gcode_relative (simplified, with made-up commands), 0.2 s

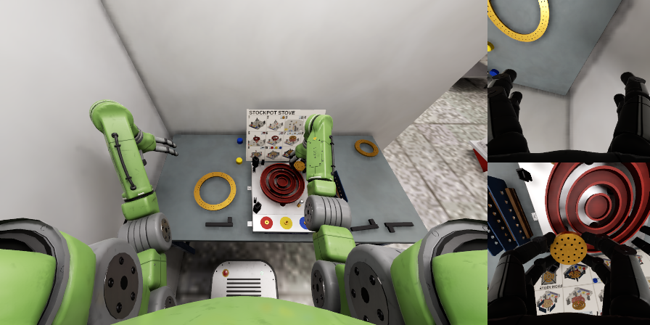R 552 -265 172, 0 0 -100, 17 99 0, 35, tips 19 -25 146, 18 26 146, -18 25 146, -18 -26 146. L 501 352 317, 26 9 -96, -33 94 0, 126, tips 18 81 143, 18 -81 143, -18 -81 143, -18 81 142. Base. Head 0 55. Camera 105 2 839, 57 0 -82, 0 -100 0

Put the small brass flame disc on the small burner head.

T1 G91 G1 X0.1 Y0.1 Z-1.1 A0.0 B0.0 C0.0 S20.0
T1 M100 (middle) 0.0 0.0 -1.0
T1 M100 (ring) 0.0 0.0 -1.0
T2 G91 G1 X0.9 Y-0.8 Z-0.2
